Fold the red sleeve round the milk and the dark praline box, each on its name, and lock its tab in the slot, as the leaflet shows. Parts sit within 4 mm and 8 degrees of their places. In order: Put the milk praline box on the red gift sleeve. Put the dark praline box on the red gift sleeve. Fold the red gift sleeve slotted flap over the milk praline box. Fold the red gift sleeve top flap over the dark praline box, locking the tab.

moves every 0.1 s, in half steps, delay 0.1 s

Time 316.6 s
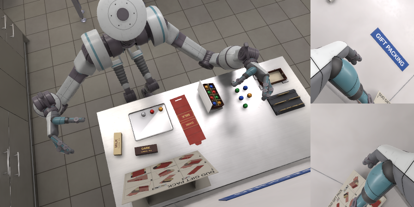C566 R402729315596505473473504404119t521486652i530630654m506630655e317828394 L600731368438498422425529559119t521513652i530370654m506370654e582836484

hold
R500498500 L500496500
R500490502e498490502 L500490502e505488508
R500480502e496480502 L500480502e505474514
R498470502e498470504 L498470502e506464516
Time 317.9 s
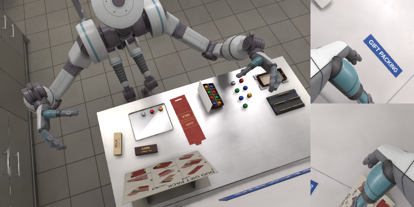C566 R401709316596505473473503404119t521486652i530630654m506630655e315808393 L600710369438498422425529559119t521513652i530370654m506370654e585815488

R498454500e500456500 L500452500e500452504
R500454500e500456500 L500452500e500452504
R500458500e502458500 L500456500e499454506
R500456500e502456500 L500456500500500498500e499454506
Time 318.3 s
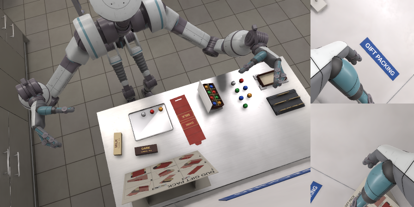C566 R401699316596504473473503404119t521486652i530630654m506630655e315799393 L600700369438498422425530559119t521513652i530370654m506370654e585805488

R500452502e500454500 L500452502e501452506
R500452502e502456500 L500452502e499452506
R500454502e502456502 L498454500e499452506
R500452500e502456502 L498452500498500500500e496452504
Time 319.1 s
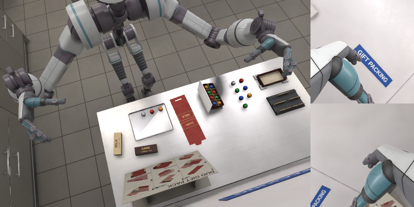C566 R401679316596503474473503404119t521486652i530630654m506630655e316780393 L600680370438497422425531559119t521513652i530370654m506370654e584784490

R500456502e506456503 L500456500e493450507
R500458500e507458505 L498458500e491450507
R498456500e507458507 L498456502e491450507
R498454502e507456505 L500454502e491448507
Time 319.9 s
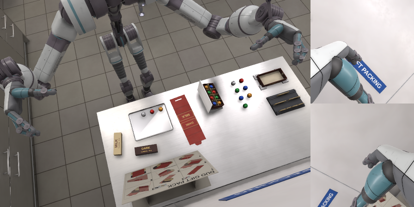C566 R401660317596503474474503404119t521486652i530630654m506630655e319763395 L600661370438497422425531559119t521513652i530370654m506370654e580763493

R502482496e514474517 L502486496e479462510
R503492494502502502500e509482511 L504496496504498502500e487474509
R503504492e502492504 L503508492e495490507
R503506494502500502500e500498500 L503510494
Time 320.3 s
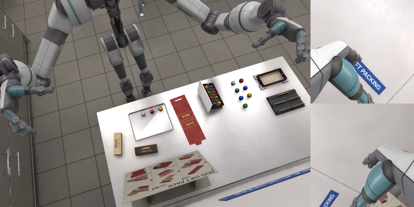C566 R401657316596504473473503404119t521486652i530630654m506630655e322757398 L600659369438498422425529559119t521513652i530370654m506370654e576754495

R502500498
hold
hold
R498498504 L494498503500502498500
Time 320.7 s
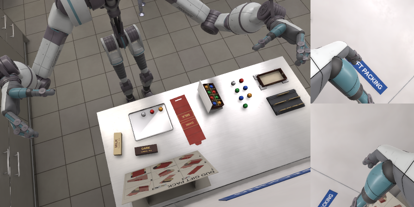C566 R402658315596505474473504404119t521486652i530630654m506630655e322757398 L601661368438498422425529559119t521513652i530370654m506370654e576754495

R504508502500500502500t500503501i500497501m500496500 L476510496497504490500t500497501i500503501m500504500
R510520499500498504500t500507501i500493501m500493500 L455528488496506480500t500493501i500507501m500507500
R512528499501496506500t500510501i500490501m500490500 L428550483493512471500t500490501i500510501m500510500
R512528499499496506500t500511500i500490500m500490500 L408560481490516463500t500490500i500510500m500510500
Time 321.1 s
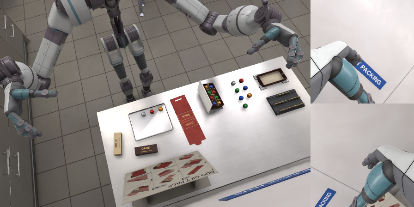C566 R403662315596507474474504403112t522492653i530623655m506625654e322758399 L594665367435503424430537561112t522508653i530377655m506375654e575757495

R514532499499498506500t500510500i500491500m500489500 L395570478490518459500t500490500i500509500m500511500
R516538498499496508500t500510500i500490500m500489500 L391570476490518457500t500490500i500510500m500511500
R518542498501496508500t500510500i500490500m500489500 L391572476488518455500t500489500i500510500m500511500
R520546496501496510500t500506500i500497500m500495500 L391572476488518455500t500495500i500503500m500505500
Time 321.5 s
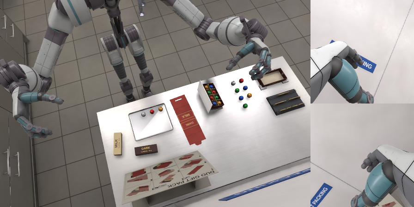C566 R406669315597512477477502403085t522505653i530610655m506611654e322760402 L572681363430518431452560564085t522495653i530390655m506389654e567765493

R522548496501496510500t500504500i500497500m500495500 L391574476490518455500t500496500i500503500m500505500
R522546498499494510500t500503500m500499500 L391572476490518457500t500497500m500501500
R522548498499494510500t500514500i500491500m500495500 L391572476492520457500t500486500i500509500m500505500
R522548498501496508500t500501500i500499500m500499500 L389574476492520455500t500499500i500501500m500501500
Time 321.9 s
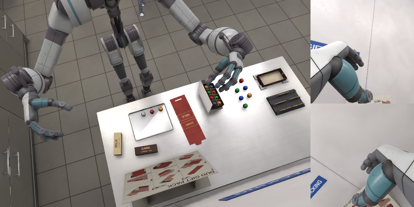C566 R411680314596519480480500402074t522511653i530606655m506605655e322763405 L550697358430535437482576562074t522489653i530394655m506395654e559772489

R520546498501496508500t500504500i500498500m500498500 L389572478490518455500t500496500i500502500m500502500
R522548498501494510500t500494500i500502500m500501500 L389574478490518455500t500505500i500498500m500499500
R522548496501494510500 L391574478490518457500
R520548496499496510500 L389572478490518457500
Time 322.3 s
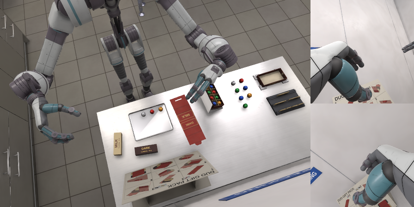C566 R416691314595526484484500401069t522514653i530603655m506604655e321765408 L527713353437552442515581557069t522486653i530397655m506396654e553776486

R520550496499496510500t500499500 L389574478490518455500
R522550498501496510500 L389574478490518455500
R522548498501496510500 L389574478492518457500t500501500
R522548496501496510500 L387574479492516457500
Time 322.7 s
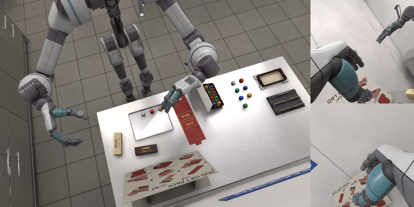C566 R420702314594532487487499401072t521512653i530604655m506604655e321767411 L504730349449566445547575546071t522488653i530396655m506396654e549777481

R520548496499494508500 L389574478490516455500
R522548498499494508500 L387574479490518455500
R520548498501496510500 L388574481490518457500e472500457
R520544496501496510500 L390574480490516457500e468500455
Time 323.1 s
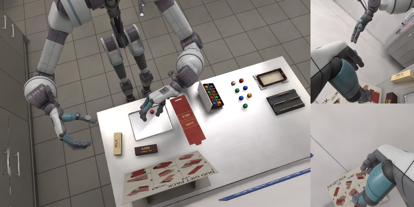C566 R425712313592538490491497400072t521512653i530604655m506604655e321768412 L481746344466576445574558534072t521488653i530396655m506396654e545777474

R520544496501496508500 L388578481490516457500e465498453
R518540498499496508500 L388574481490518457500e463494449
R518538498499496508500 L388576481490518457500
R516536496501498508500 L388576481490516457500
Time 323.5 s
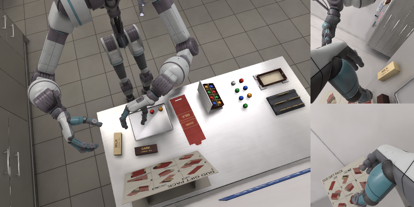C566 R429722313589545493494497400072t521512653i530604655m506604655e321769413 L458763340484580442592534520072t521488653i530396655m506396654e538777465

R512528497501498506500 L394574482490516457500
R508520499500498504500 L402568483490516461500
R508518499500498502500 L424552487493512471500
R508516499500498502500 L447534493496508480500
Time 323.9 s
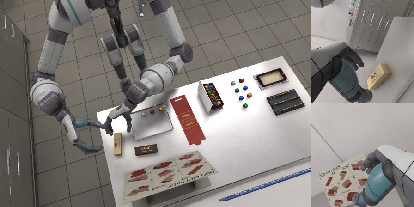C566 R431728312588548495496497400072t521512653i530604655m506604655e322769413 L437778335500578437600506508072t521488653i530396655m506396654e528775453

L476516496
R502500502
L502500502500500500500
hold
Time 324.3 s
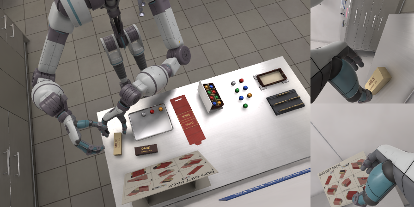C566 R432729312587549496497497400072t521512653i530604655m506604655e322769413 L433781335504577436600500506072t522488653i530396655m506396654e524774449

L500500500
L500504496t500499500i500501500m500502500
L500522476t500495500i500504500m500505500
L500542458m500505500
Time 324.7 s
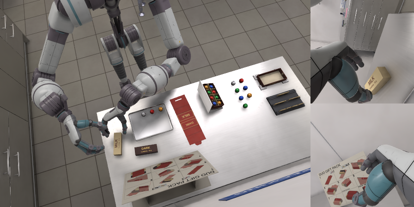C566 R432729312587548496496497400072t521512653i530604655m506604655e322769413 L433782334504577436600499506071t522488653i530397655m506397655e524774449

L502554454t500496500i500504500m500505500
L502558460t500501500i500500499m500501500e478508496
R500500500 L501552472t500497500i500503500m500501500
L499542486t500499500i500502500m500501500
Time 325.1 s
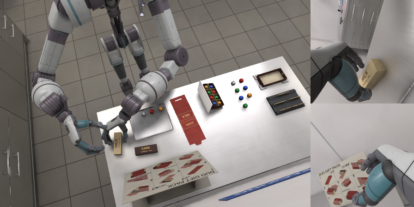C566 R432729312587549496496497400072t521512653i530604655m506604655e322769413 L433793325504577436600499505063t522484653i530400654m506402655e520774447

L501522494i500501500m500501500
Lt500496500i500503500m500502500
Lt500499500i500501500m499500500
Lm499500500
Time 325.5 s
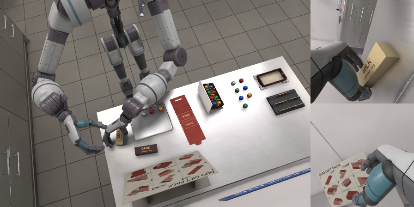C566 R432729312587548495496497400072t521512653i530604655m506604655e322769413 L433797324504577436600499506057t522481653i530403655m506403655e518775448

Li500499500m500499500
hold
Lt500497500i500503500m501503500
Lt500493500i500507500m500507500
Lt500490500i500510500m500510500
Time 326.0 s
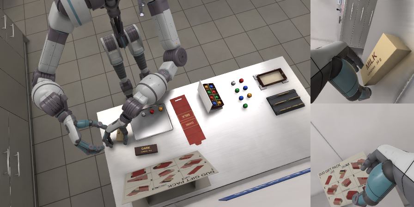C566 R432729312587548496496497400072t521512653i530604655m506604655e322770413 L433797324504577436600499506055t522480653i530405655m506404655e519775448

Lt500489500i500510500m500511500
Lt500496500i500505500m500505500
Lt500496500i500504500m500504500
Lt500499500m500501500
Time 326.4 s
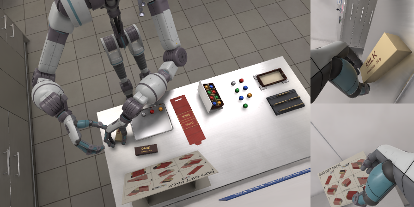C566 R432729312587548496496497400072t521512653i530604655m506604655e322770413 L433797324504577436600499506035t522470654i530415655m506415655e519775448

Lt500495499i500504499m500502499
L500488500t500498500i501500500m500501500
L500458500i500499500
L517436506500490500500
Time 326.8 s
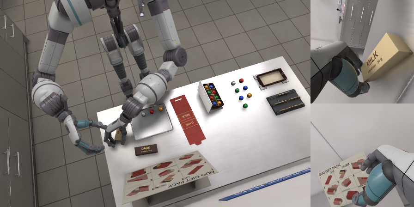C566 R432729312587548496496497400072t521512653i530604655m506604655e322770413 L433796324504577436600499506030t522467653i530418654m506417654e519775448

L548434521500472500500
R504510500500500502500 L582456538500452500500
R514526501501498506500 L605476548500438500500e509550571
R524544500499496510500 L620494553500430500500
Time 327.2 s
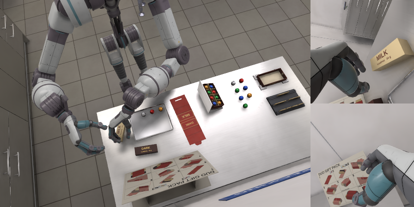C566 R432731312587549496497497400072t521512653i530604655m506604655e322770413 L446784329519577439596500529030t522467654i530417654m506417655e523776451

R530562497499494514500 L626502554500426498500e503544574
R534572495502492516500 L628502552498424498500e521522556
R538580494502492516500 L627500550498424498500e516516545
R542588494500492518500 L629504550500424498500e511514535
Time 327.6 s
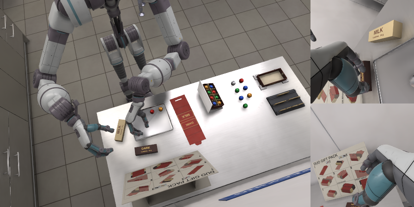C566 R438744312582558500502497400072t521512653i530604655m506604655e323770412 L473784341547577456568501573030t522468654i530417654m506417655e525785466

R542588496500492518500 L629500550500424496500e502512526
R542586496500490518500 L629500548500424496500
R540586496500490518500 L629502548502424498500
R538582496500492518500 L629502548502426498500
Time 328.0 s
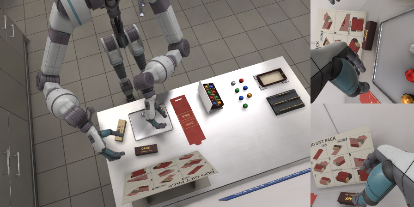C566 R447763311573568505509498400072t521512653i530604655m506604655e328772410 L501784353562577487520500598030t522468654i530417654m506417655e526788473

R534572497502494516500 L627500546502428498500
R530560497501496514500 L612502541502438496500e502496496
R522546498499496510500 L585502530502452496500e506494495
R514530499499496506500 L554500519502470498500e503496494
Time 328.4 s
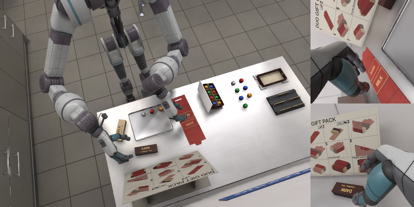C566 R454778311565575509514500401072t521512653i530604655m506604655e333774408 L526784363561577517474500596030t522468654i530417654m506417655e525789474

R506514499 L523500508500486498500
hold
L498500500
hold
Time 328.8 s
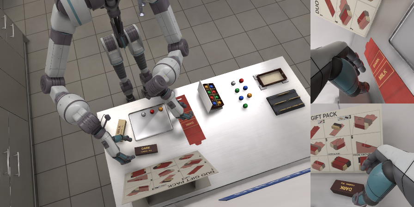C566 R455781311564576510515500401072t521512653i530604655m506604655e335774407 L530784365560577523464500593030t522468654i530417654m506417655e525788474

L492496497502508500500t500503500i500497500m500497500
L473484487502522498500t500506500i500494500m500493500
L445470475502540498500t500509500i500491500m500490500
L420456465504558498500t500510500i500490500m500489500
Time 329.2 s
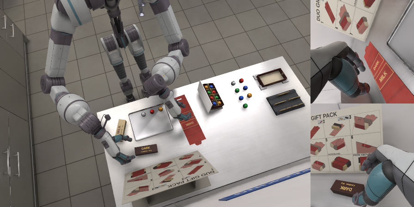C566 R455781311564576510515500401072t521512653i530604655m506604655e335774407 L527782363563576517475500597039t522472654i530412655m506412655e526788474

L406448463504568496500t500511500i500489500m500490500e525480484
L400450463504574496500t500511500i500489500m500490500e529476483
L396456468504576496500t500509500i500492500m500492500e529476483
L393462474504576496500e526478481
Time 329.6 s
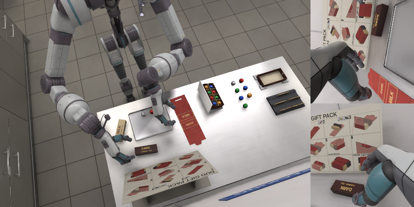C566 R455781311564576510515499401072t521512653i530604655m506604655e335774407 L507772354567573486523497597066t522485654i530398655m506399655e530784470

L392470480504574498500m500498500e526476481
R500500500 L388476487504576498500e526476479
L387482493504576498500e526474479
L384496501504576500500
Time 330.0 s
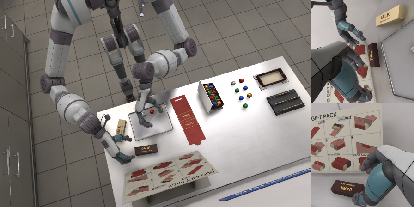C566 R455781311564576510515499401072t521512653i530604655m506604655e335774407 L483765349554571455570492571072t522488654i530396655m506396655e535779466

L384504505504576504500
L383518513507576505500
L383532519507574509500
L389542521507568513500e495494488
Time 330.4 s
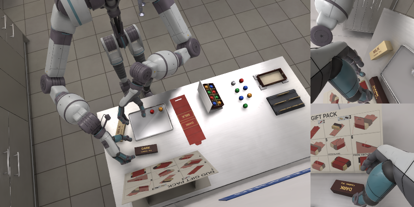C566 R455781311564576510515500401072t521512653i530604655m506604655e335774407 L458768350523573436596491525072t522488654i530396655m506396655e539774461

L406544521507556513500
L429536517505540512500
L459526510505524510500
L482514504
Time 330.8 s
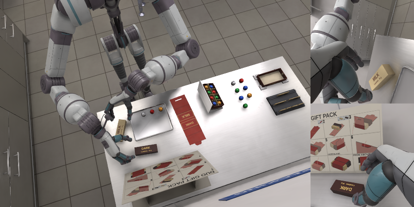C566 R455781311564576510515500401072t521512653i530604655m506604655e335774407 L439776354495576435599498489072t522488654i530396655m506396655e538773459

hold
hold
hold
L499520486t500498500i500503500m500503500
L495540472500502500500t500496500i500505500m500505500
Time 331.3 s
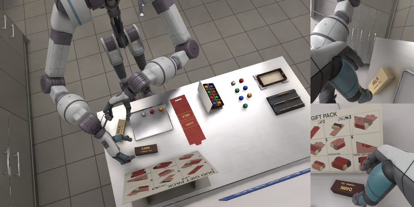C566 R455781311564576510515499401072t521512653i530604655m506604655e335774407 L437777355492577436599500487072t522489654i530396655m506396655e537774459

L492558461i500505500m500505500
L494562458t500496500i500504500m500504500
L495560466t500497500m500503500
L498552476t500497500
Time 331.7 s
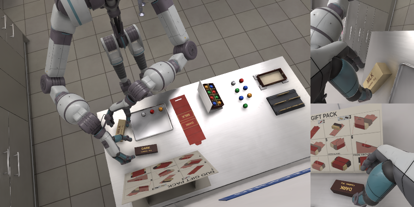C566 R455781311564576510515500401072t521512653i530604655m506604655e335774407 L436787347491577437599500486063t522485654i530401655m506401655e534775458

L497542486i500502500
L499534492t500500499i500501500
L500520496t500499500
hold
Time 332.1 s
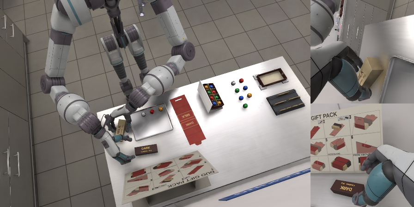C566 R455781311564576510515499401072t521512653i530604655m506604655e335774407 L435797343491577437599500486059t522482653i530403655m506403655e531777458

hold
hold
Lt499497500i500503500m500504500
Lt499493500i500507500m500507500
Lt500490500i500510500m500510500
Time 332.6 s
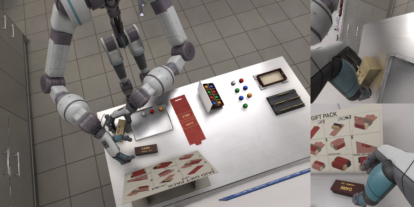C566 R455781311564576510515500401072t521512653i530604655m506604655e335774407 L435798343491577436599500486057t522481654i530404655m506404655e531777458

Lt500489500i500510500m500507500
Lt500496500i500505500m500505500
Li500501500m500501500
Lt500496498i500502499m500501499
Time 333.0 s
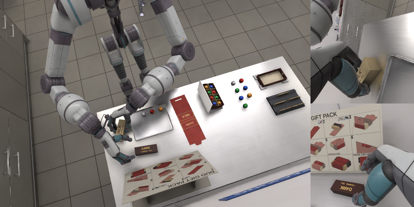C566 R455781311564576510515500401072t521512653i530604655m506604655e335774407 L436798343491577436599500486039t521473654i529413655m506413655e531777458

Lt501492498i500505499m500502499
L500486500t501491498m500503499
L502460502t501491499i500506499m500504499
L513432513500490500500i500507499e510494499
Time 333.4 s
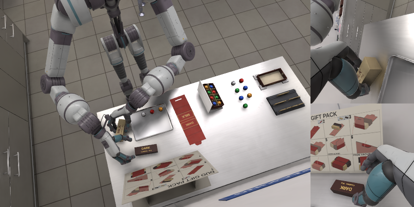C566 R455781311564576510515500401072t521512653i530604655m506604655e335774407 L436796343491577436599500486038t522471653i530414655m506413654e531777458

L533418531500470500500e514506523
L558430541500452500500t500491498e515522547
L584452538498438500500e510532561
L601480530500430500500e498542566
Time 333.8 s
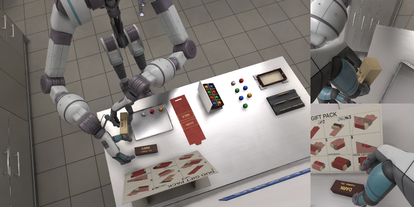C566 R455781311564576510515499401072t521512653i530604655m506604655e335774407 L445781349507577436599500510037t522471653i530414655m506414654e534777462

L609494522500428500500e484542562
L610498516500428498500
L612500513500426496500
L612502513500426496500
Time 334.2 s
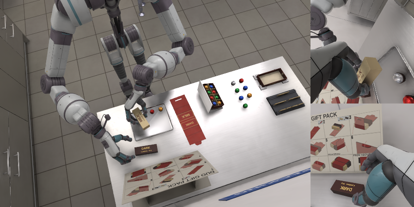C566 R455780311564576509515499401072t521512653i530604655m506604655e335774407 L469779354537577448581500558037t521471653i530414655m506414654e532785475

L612502513500426498500
L614502513500426498500
L614506513500426496500
L614510515500428496500
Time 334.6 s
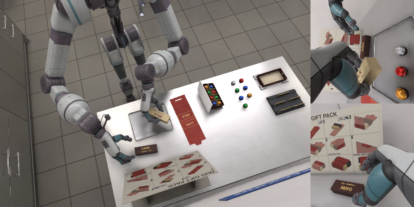C566 R455781311564576510515499401072t521512653i530604655m506604655e335774407 L494779358558578474541500591037t521471653i530414655m506414654e526790480

L614514515500428496500e507492485
L610516516500428496500e518484478
L610516516500432496500e506488477
L592516515502442498500e490496483
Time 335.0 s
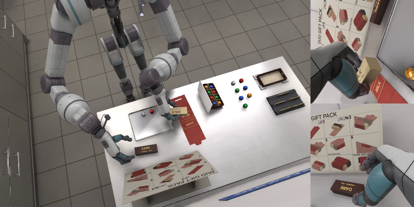C566 R455781311564576509515499401072t521512653i530604655m506604655e335774407 L518782363563577506491500600037t521471653i530414655m506414654e525790478

L565512512502458498500e492498485
L537506505500476498500
L514506503500490498500
hold
